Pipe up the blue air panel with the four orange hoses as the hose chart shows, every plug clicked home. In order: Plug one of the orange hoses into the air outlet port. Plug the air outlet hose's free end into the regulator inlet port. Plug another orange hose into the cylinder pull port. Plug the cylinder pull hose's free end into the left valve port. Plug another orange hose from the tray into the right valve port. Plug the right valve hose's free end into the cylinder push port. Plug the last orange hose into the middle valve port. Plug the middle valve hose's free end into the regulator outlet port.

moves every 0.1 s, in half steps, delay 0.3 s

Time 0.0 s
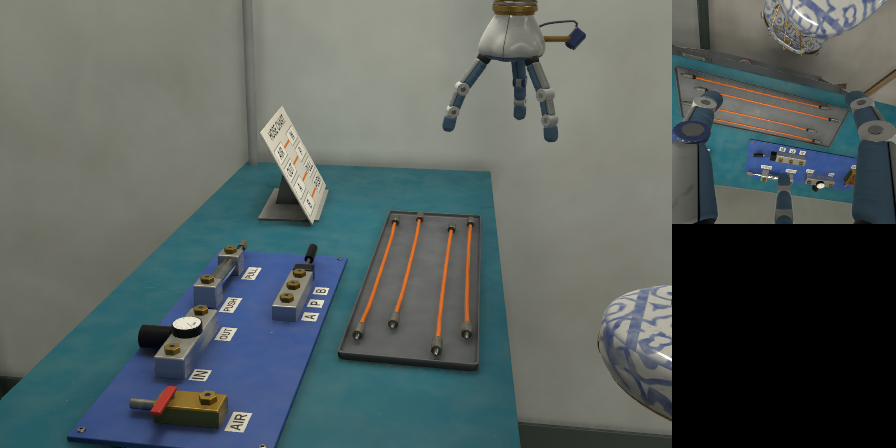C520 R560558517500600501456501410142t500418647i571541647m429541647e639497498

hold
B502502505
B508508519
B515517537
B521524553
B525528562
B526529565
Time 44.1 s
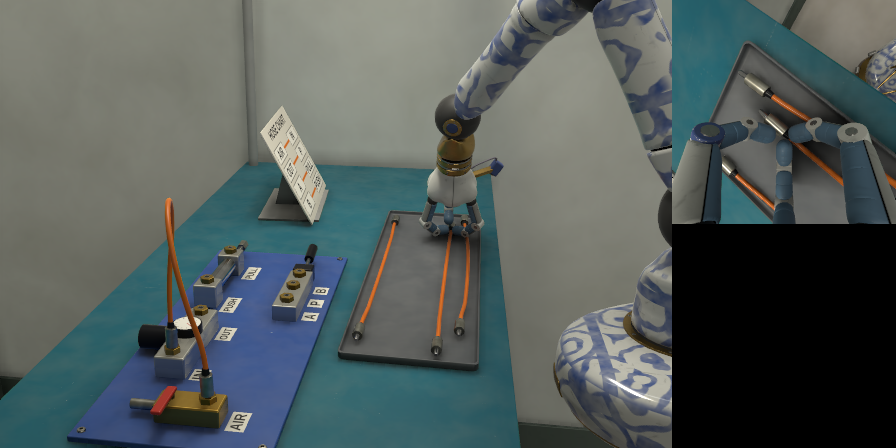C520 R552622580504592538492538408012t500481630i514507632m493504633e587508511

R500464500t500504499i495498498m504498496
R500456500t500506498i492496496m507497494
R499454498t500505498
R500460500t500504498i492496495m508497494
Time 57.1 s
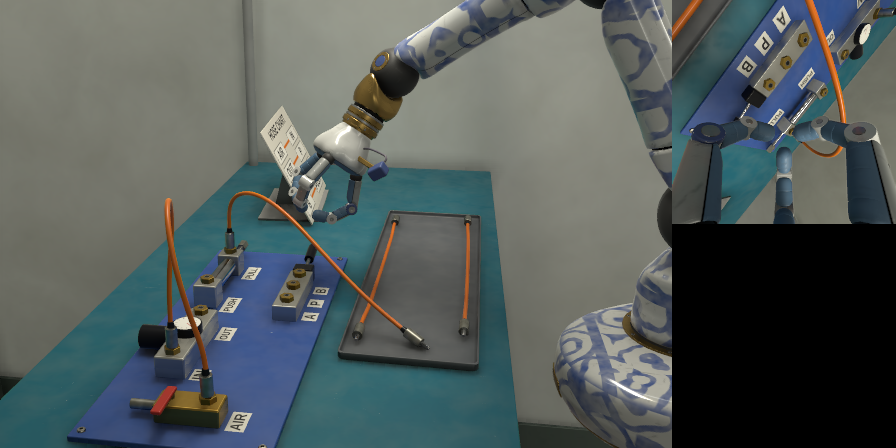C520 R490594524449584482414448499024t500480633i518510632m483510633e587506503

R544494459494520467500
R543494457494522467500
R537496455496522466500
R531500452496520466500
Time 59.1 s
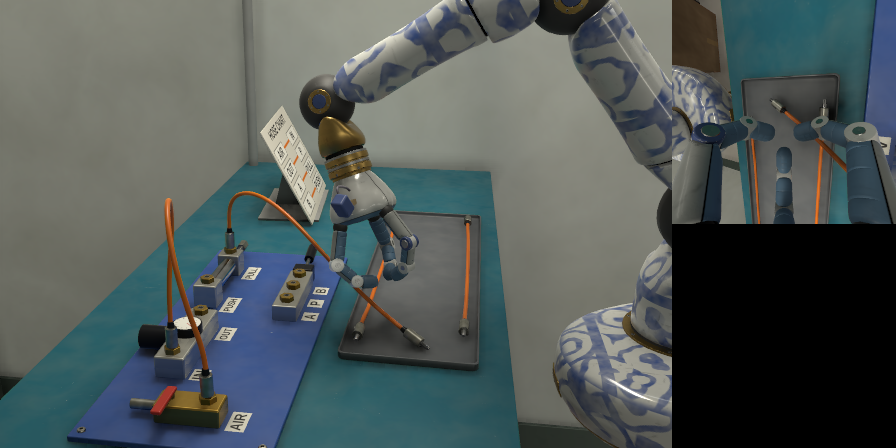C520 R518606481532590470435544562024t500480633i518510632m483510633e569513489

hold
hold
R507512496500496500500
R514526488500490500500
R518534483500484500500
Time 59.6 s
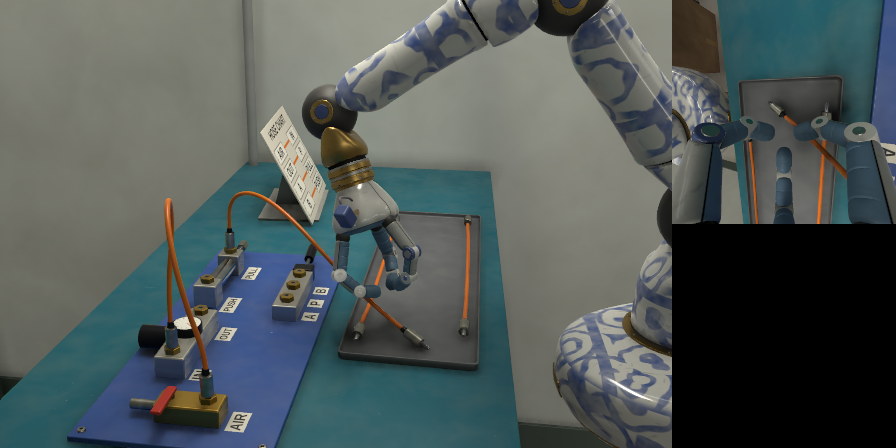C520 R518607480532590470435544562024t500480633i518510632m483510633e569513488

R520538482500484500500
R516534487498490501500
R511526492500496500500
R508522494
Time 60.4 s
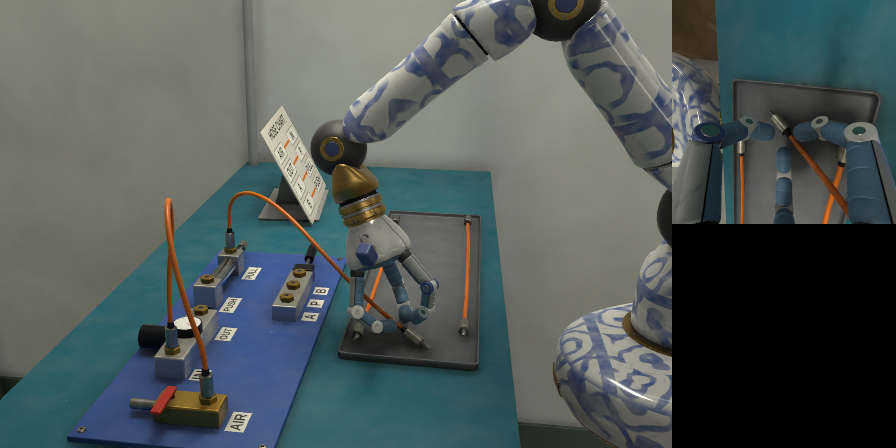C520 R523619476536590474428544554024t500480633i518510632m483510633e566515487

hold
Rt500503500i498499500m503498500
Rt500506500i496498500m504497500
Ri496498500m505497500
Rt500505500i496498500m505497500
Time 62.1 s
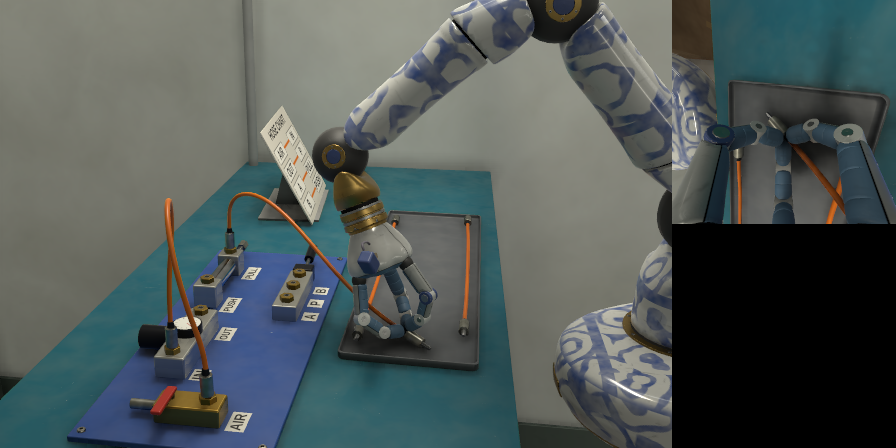C520 R523620476536590474428544554005t500491630i511506633m491504634e566515487

hold
Ri492498496
R500498500
R500490500
R500480500
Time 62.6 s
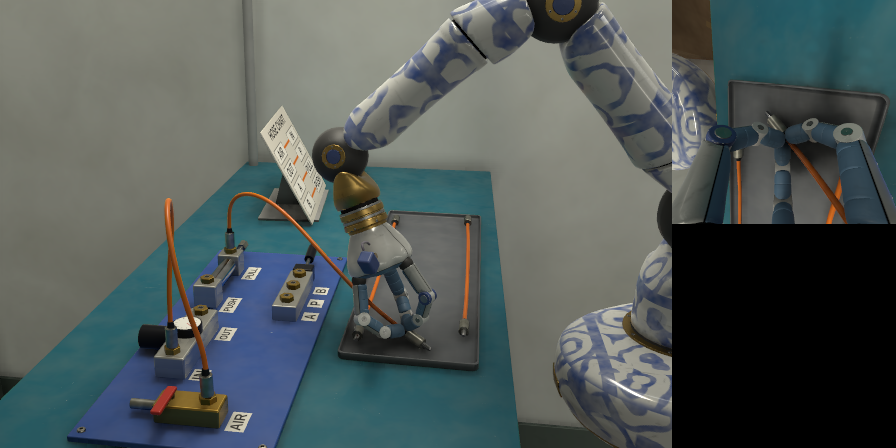C520 R523620476536590474428544554003t500492630i511504632m491503633e566515487

R500472500t500502500
R500468500
R500460500i492498495
R500456500i492497495m509497494
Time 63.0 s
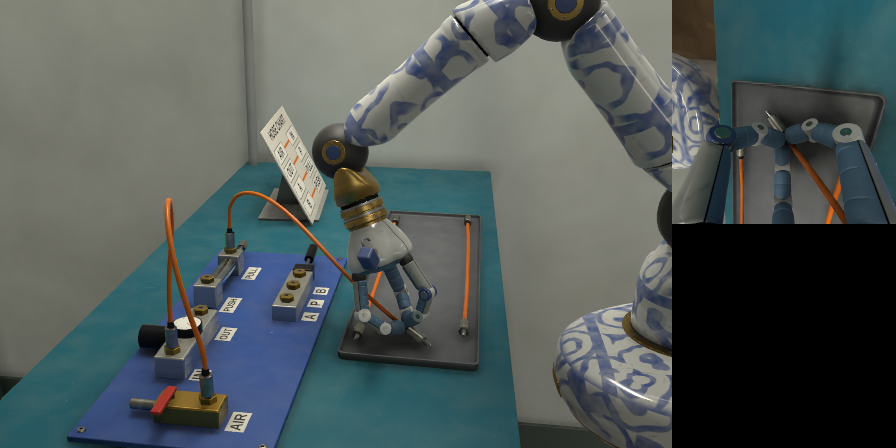C520 R523617476535590474428544554003t500492630i510504633m491503633e568514487

R501462502
R501472502t500502499
R500486500
hold
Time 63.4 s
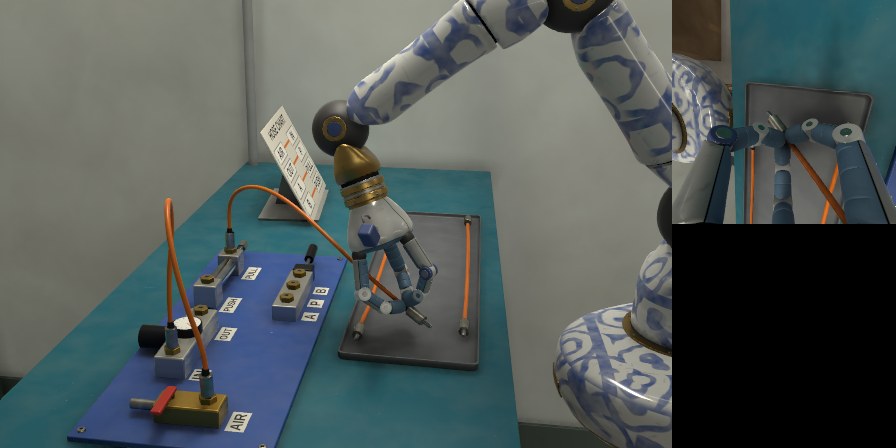C520 R523609476535590474428544554003t500493630i510504633m491503633e571511486

hold
hold
R495498503501498506500
R489496506503496510500
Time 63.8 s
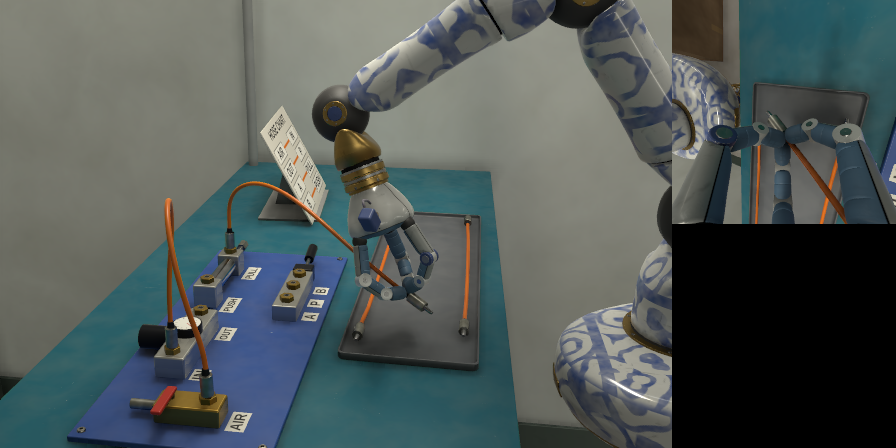C520 R523606476535590474428544554003t500493630i510504633m491503633e572511486

R486492508507492517500
R480490509510490522500
R476488510512488527500
R474490511514486531500
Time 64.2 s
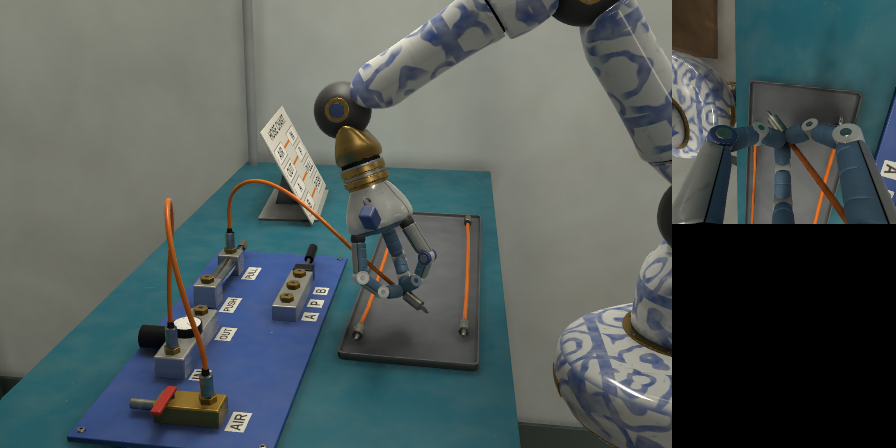C520 R521606477530593477424538553003t500493630i510504633m491503633e574510486

R474490511515486533500
R474488511513486534500
R469486514513486534500
R464484517515484533500
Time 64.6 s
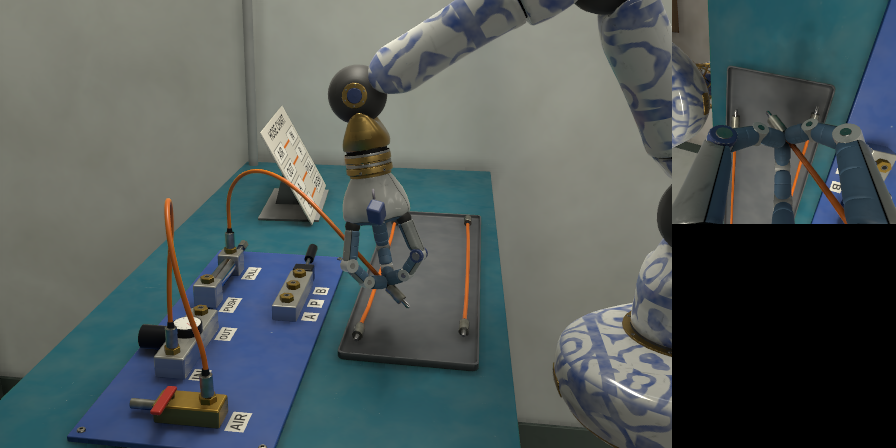C520 R515604480511599488413515547003t500493630i510504633m491503633e581506484

R460484519515486533500
R463486520513486534500
R466486518513486534500
R466486516516486534500
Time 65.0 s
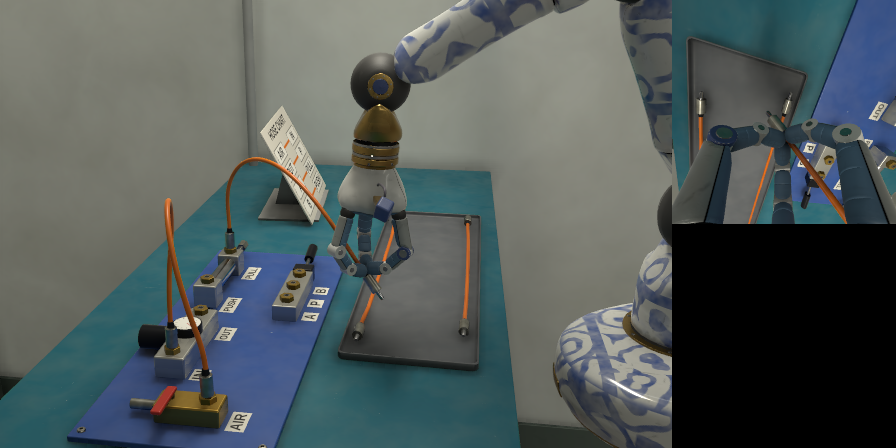C520 R507601483488599499408489538003t500493630i510504633m491503633e588503482

R467488515516486534500
R469490514513486534500
R472490515513486534500
R470490516515486533500
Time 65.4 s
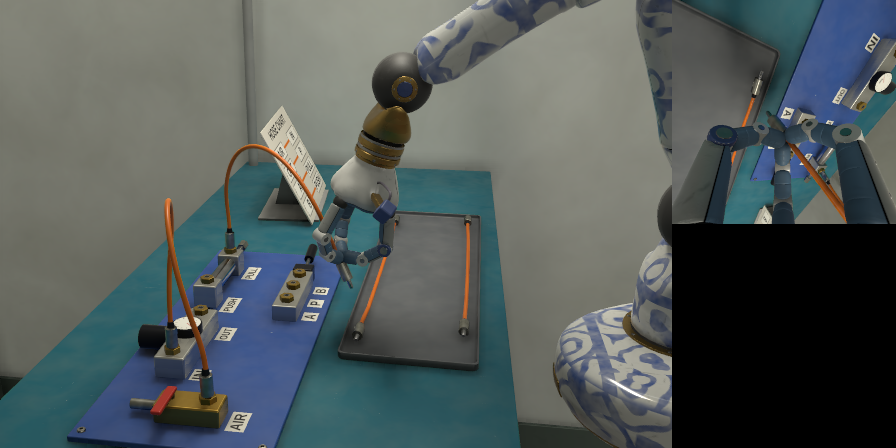C520 R499598487464593506411463525003t500493630i510504633m491503633e593501482

R470492516515486533500
R469496514512486532500
R473502512510488527500
R475508509508492519500
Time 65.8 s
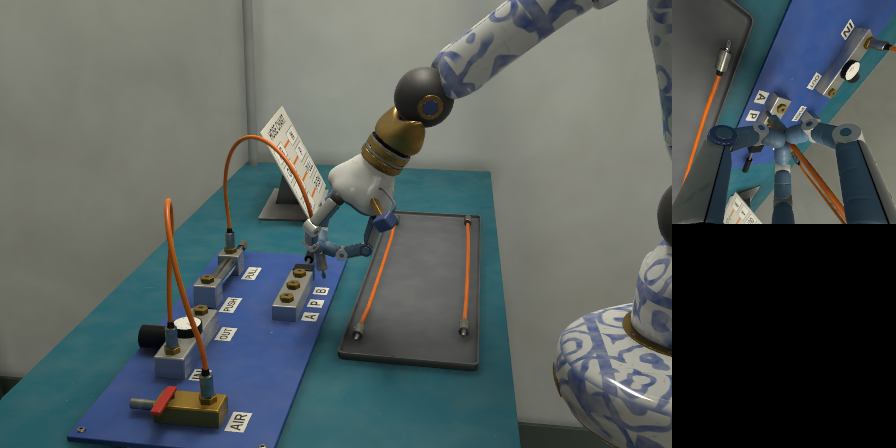C520 R492596491442581511420441511003t500493630i510504633m491503633e596500481

R477518508506496511500
R479522507
R487516505
hold
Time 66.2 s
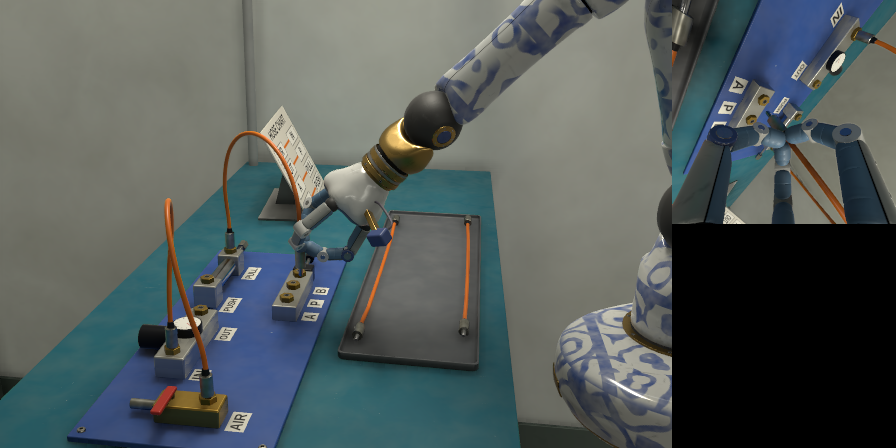C520 R486597492430571510429430502003t500493630i510504633m491503633e592501477

hold
hold
hold
R496510502
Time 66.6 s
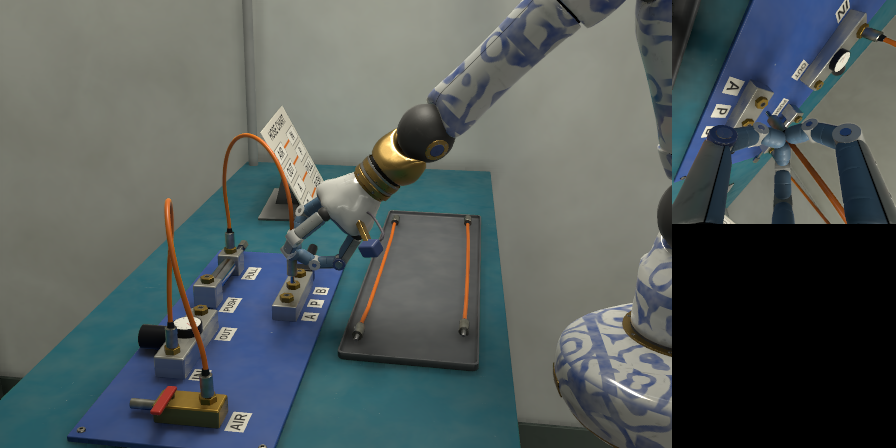C520 R485599493430571511429430502003t500493630i510504633m491503633e589502476

R495518503499500498500
R495520503
R496516502
hold
hold
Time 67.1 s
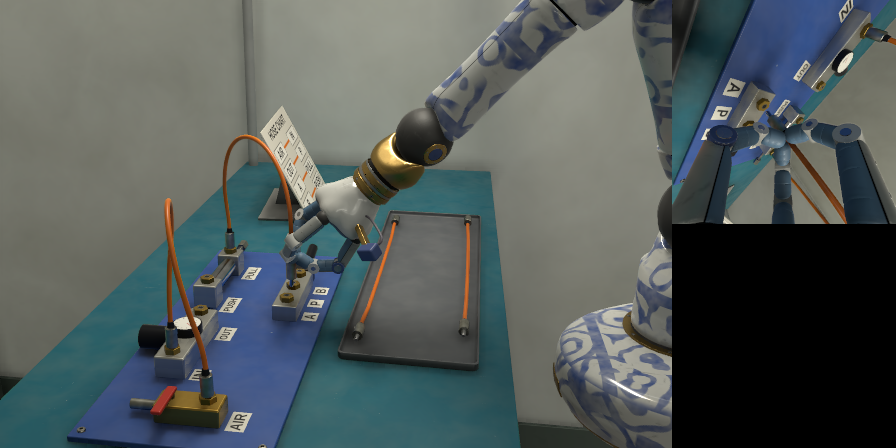C520 R484602493431571511428430503003t500493630i510504633m491503633e587503476

hold
R501502502500500504500
R499504503501500506500
R496504502
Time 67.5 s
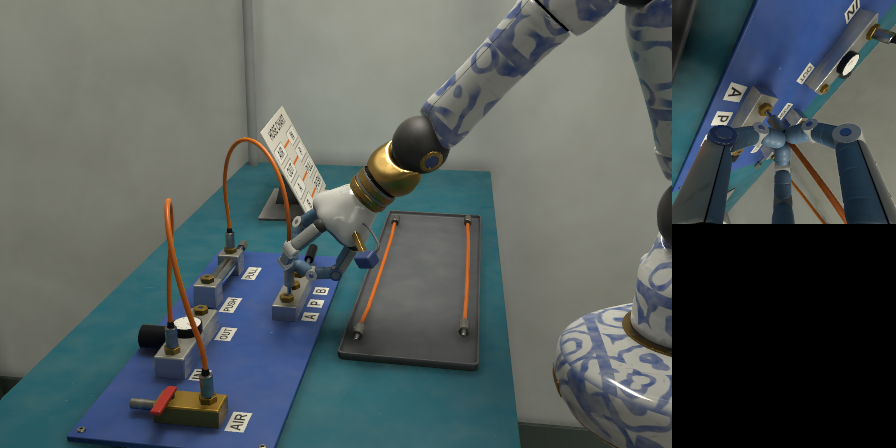C520 R483603493431571511428430503003t500493630i510504633m491503633e586504475

R496506505
R494506506
R494504506
R496506502
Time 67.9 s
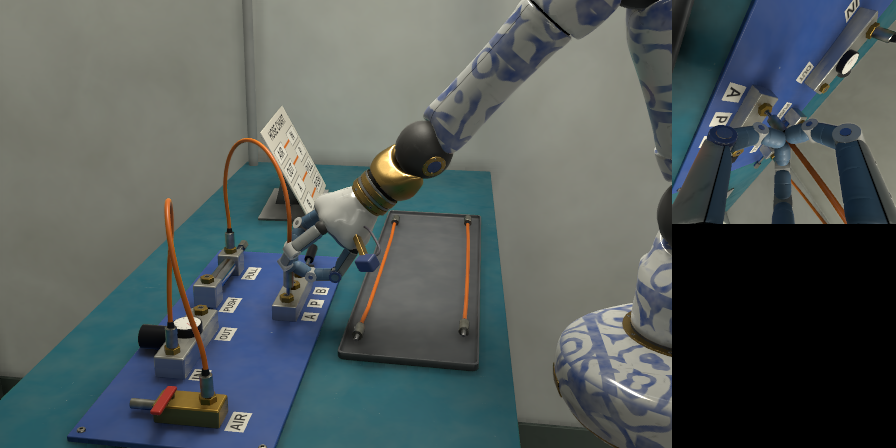C520 R483604494429569511430428502003t500493630i510504633m491503633e584505473

R500508500
hold
hold
hold
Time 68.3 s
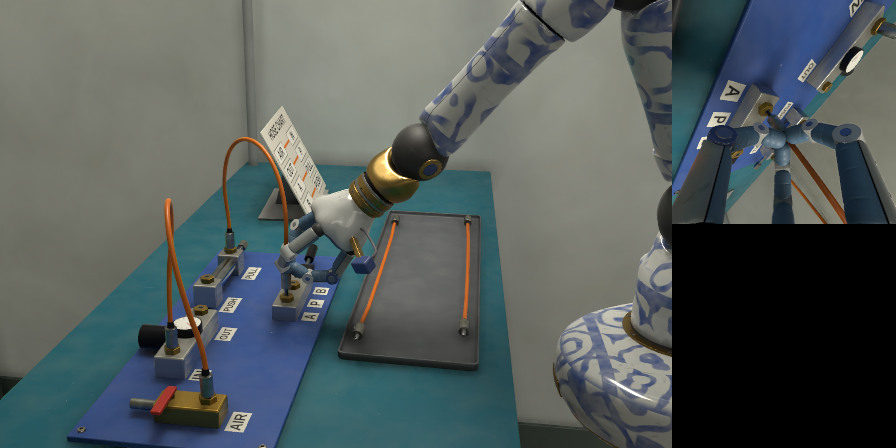C520 R482605494429569511430428502003t500493630i510504633m491503633e583505473

R500512500
R500520500
R500524500
R501526502
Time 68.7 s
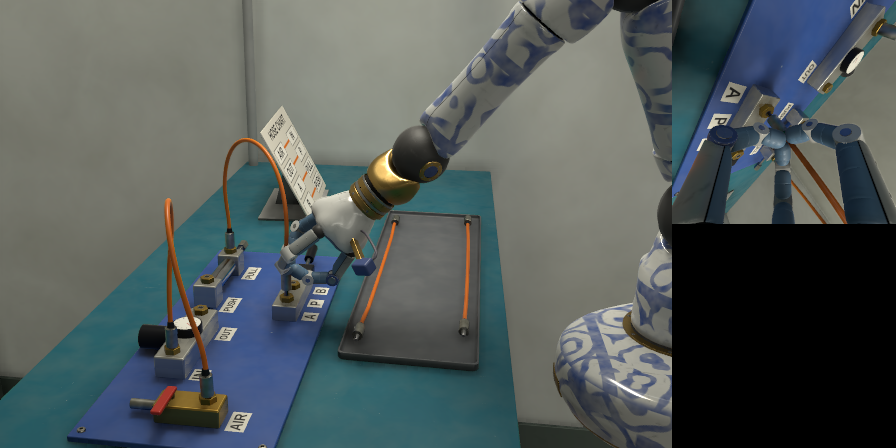C520 R482606494429569511431428502003t500493630i510505633m491503633e583505473

R499530503
R499528503
R499528503
hold
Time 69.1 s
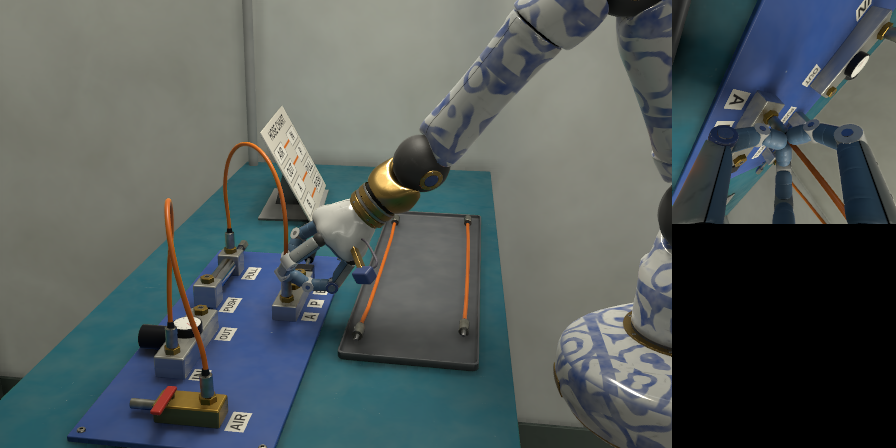C520 R482608494428569510431427502003t500495629i511507632m491505633e580507471

R497516504
R497506504
R497498504
R497492504
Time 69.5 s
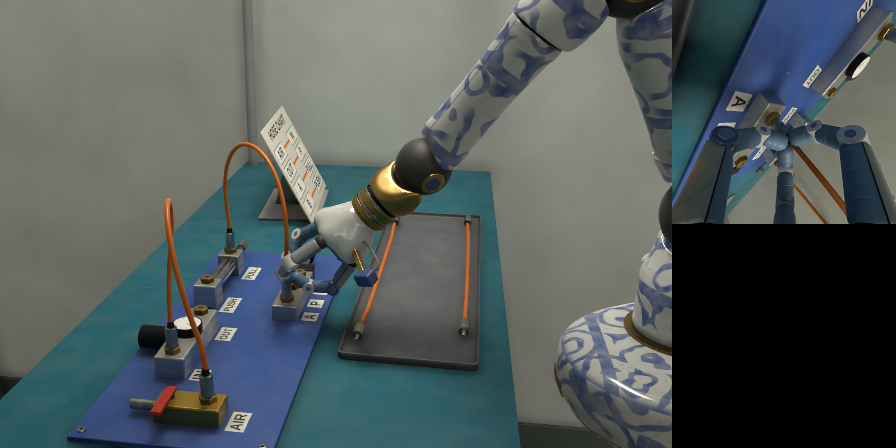C520 R483609494428569510431427502004t500495629i511508632m491507633e580507471

R499494503
hold
hold
hold
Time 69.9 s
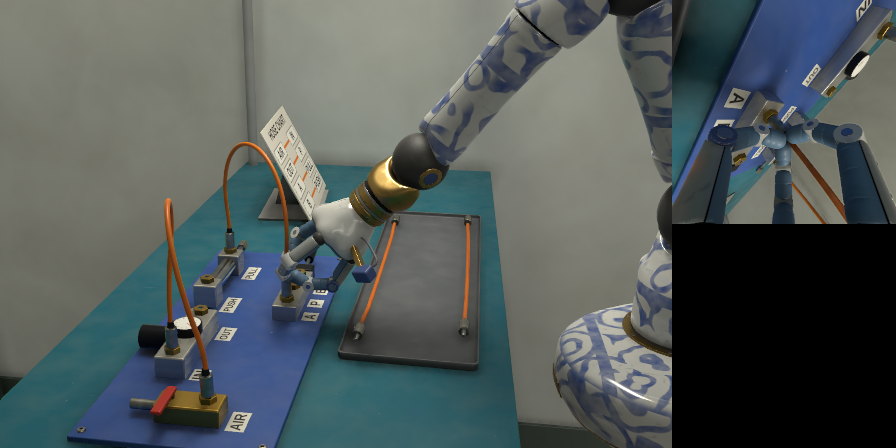C520 R482608494429569511430428502003t500493630i511504633m492503633e581506472

Rt500501500i493498495m507497495
Rt500495501i498501497m501501497
Rt500489503i504505499m494505499
Rt500488503i506506500m491507500
Rt500489503i507506501m491506501
Rt500495501i504503501
Rt500499500i502501500m498501500
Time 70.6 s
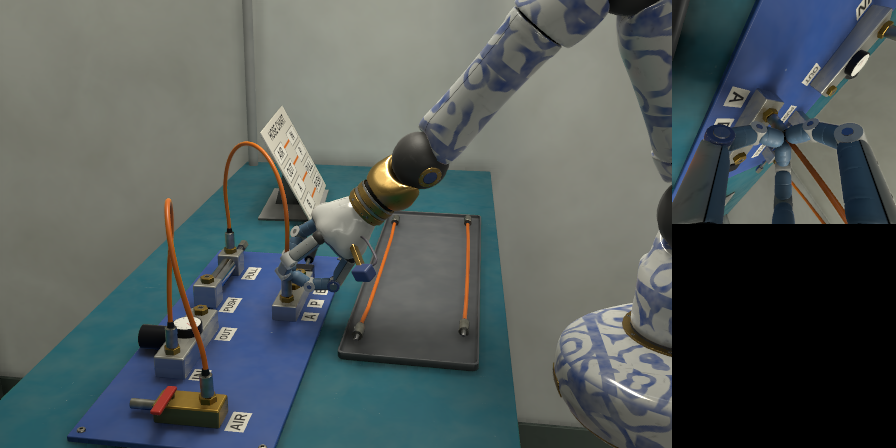C520 R482607494429569511430428502010t500487631i512507632m489506632e582506472

hold
Ri500499500
hold
R504496498
R510490497
R519484497
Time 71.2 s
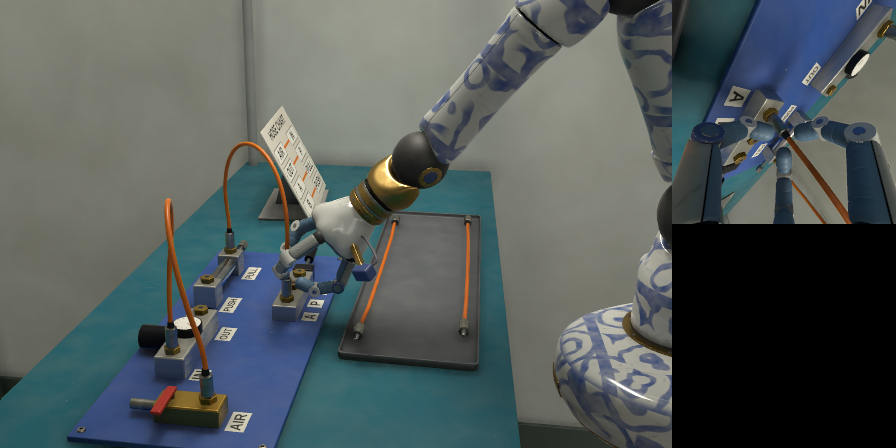C520 R482608494429569511430428502025t500480633i518510633m482510633e582506472

R525480496
R529476496499502498500
R534478496496504497500
R530484497492512493500
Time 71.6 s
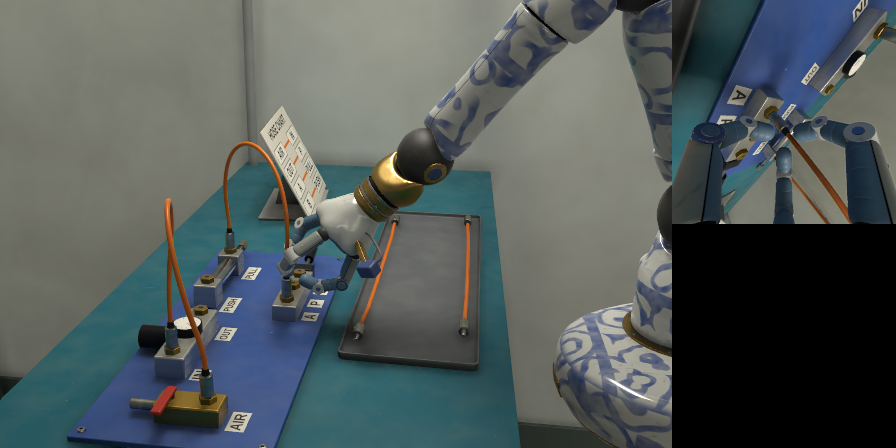C520 R484606494429569511430428502024t500480633i518510633m482510633e584505472

R521492498486520487500
R512494498482524483500
R509496500479526482500
R511498499479528482500
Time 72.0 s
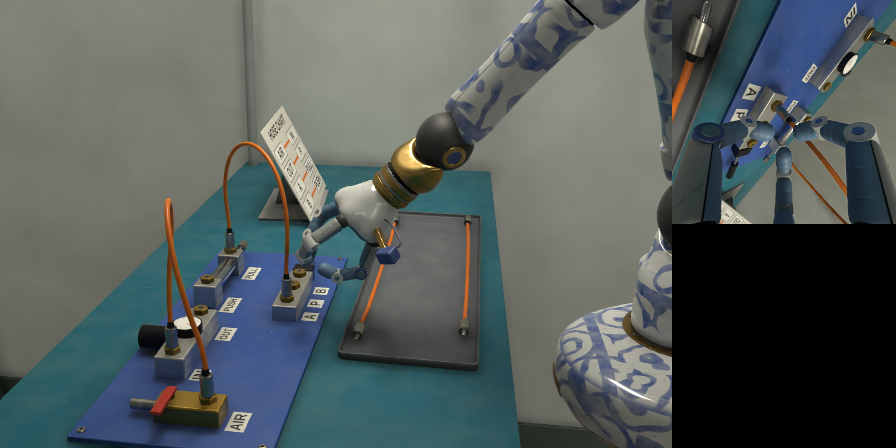C520 R492601493432572512428431510024t500480633i518510633m482510633e593501475

R509500495479528482500
R510500497479526482500
R509500500478526480500
R509500500478526480500
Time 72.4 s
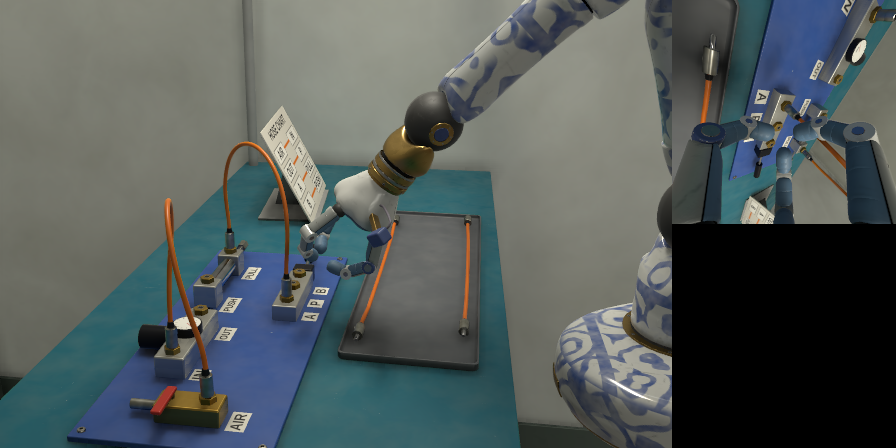C520 R494601493444582513425444534024t500480633i518510633m482510633e593501479

R509500500479526482500
R509500500482526483500
R509500500481528481500
R510500502479528482500
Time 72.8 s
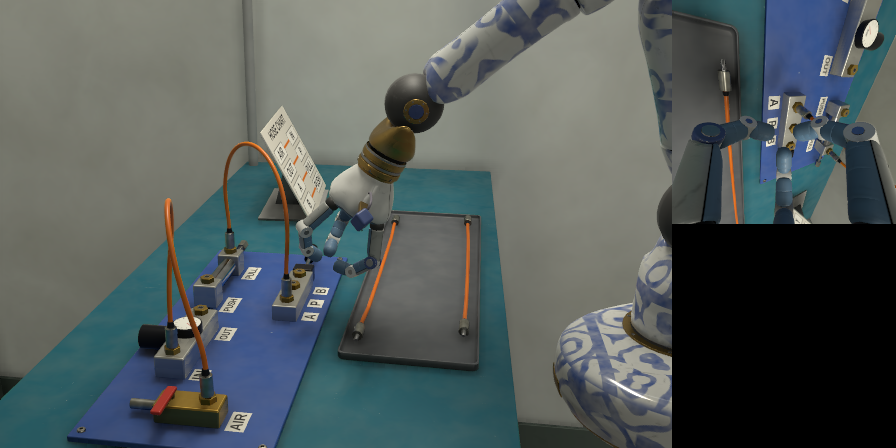C520 R496601493457590509426459554024t500480633i518510633m482510633e591501480

R513500502479526482500
R512500501479526482500
R509500500479528482500
R508500502479528482500
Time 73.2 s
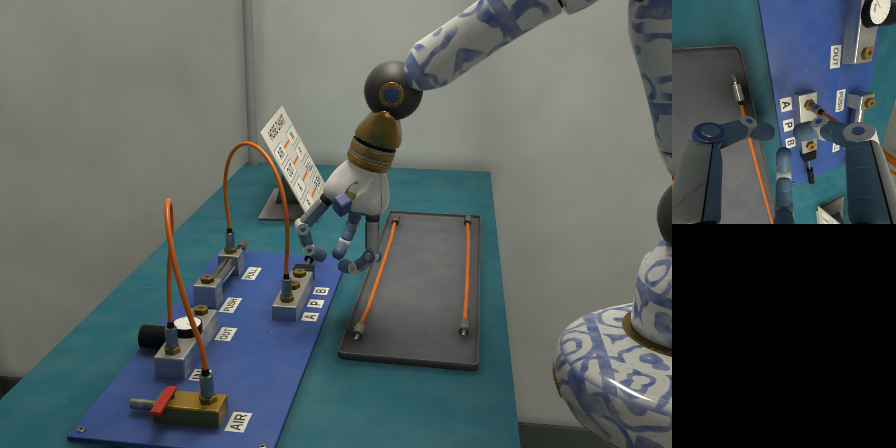C520 R499601493472596502437480575024t500480633i518510633m482510633e587503481

R508500502479526482500
R508500502479526482500
R510500502479528482500
R510502502479528482500
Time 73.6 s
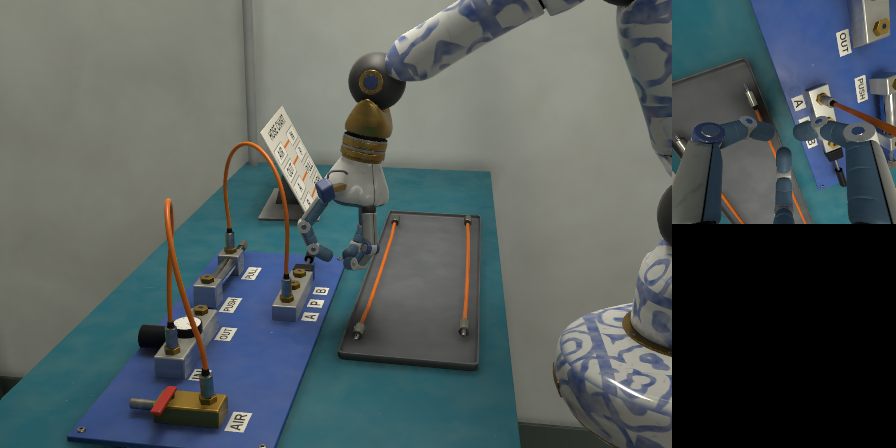C520 R502602492483598492450498586024t500480633i518510633m482510633e584504483

R509502500479526482500
R507504501479526482500
R507506501479528482500
R508512498483524484500
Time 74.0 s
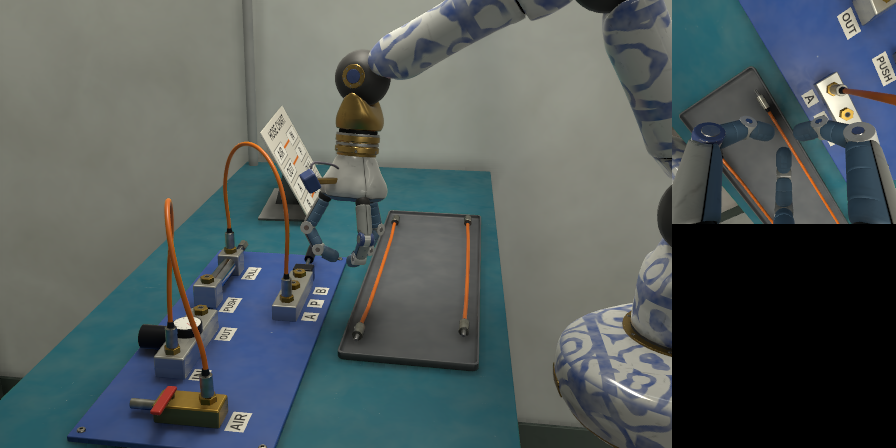C520 R504602492493598480469517594024t500480633i518510633m482510633e579507485

R511524494486518487500
R509532491491512491500
R504534491
R502526492
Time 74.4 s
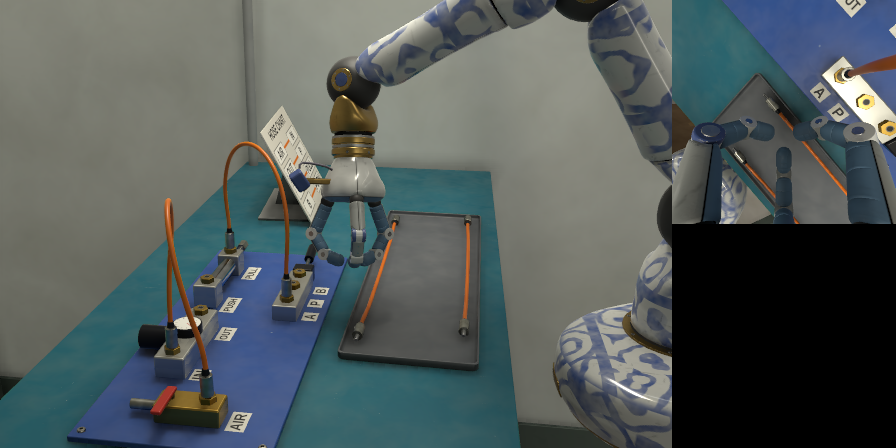C520 R506604491500594465492534594024t500480633i518510633m482510633e574510488

R501512497
R500504500
hold
hold
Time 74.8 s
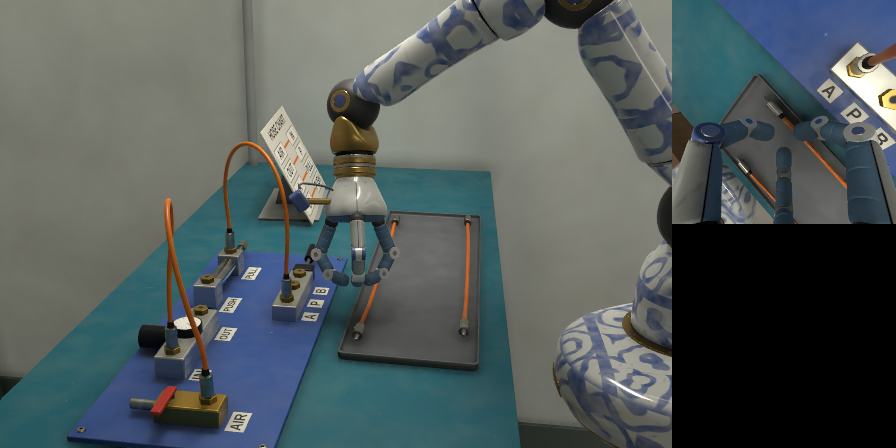C520 R507610490501593463497537593024t500480633i518510633m482510633e572511489

R502506487504504500500
R504516473507510501500
R504524457512514501500
R504528452513516500500
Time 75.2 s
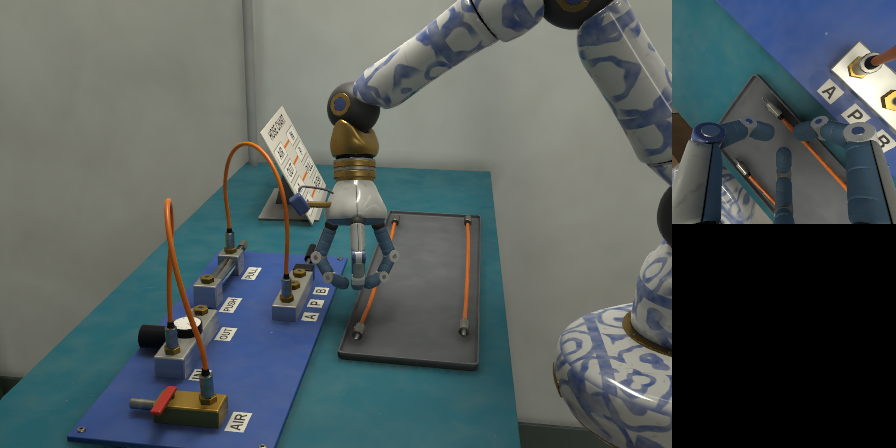C520 R507611489501593464498536593024t500480633i518510633m482510633e572511488

R504528461511514499500
R505528475506508499500
R503526489
R503522496
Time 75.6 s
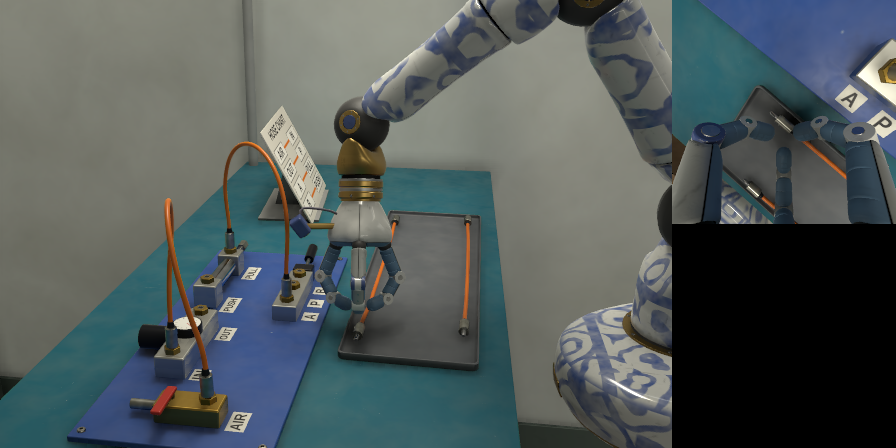C520 R508617480498596471508529595024t500480633i518510633m482510633e573510482

R504514500
R509506500
R512504498
R515504499i500502501
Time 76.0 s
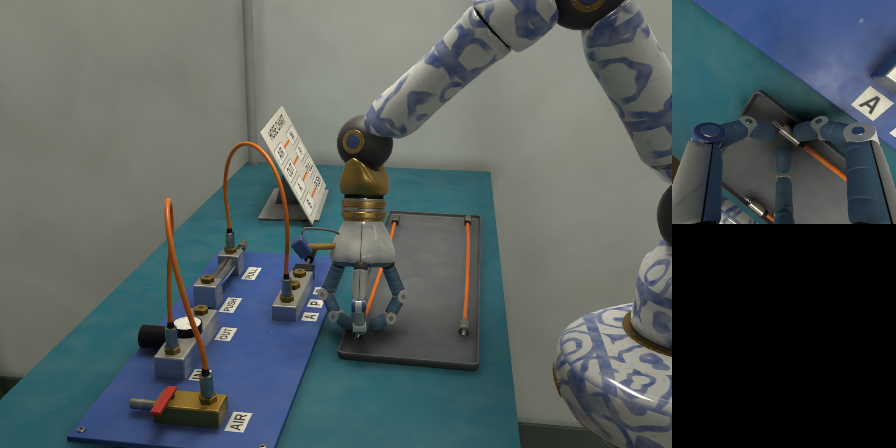C520 R508621479498596472509528596024t500480633i517509632m482510633e572511481

R520504499
R525504500500502500500
R530504500
R530504502
